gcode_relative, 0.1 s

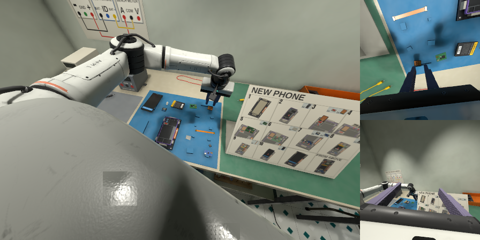R 314 -279 470, 69 72 -7, 67 -67 -31, 128. L 603 172 60, 28 12 -95, -33 94 3, 28. Base. Head 35 53. Camera 130 42 523, 49 34 -80, 58 -82 0

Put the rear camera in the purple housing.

T2 G91 G1 X1.8 Y-1.1 Z-3.9 A0.1 B-0.3 C-1.7 S27.6
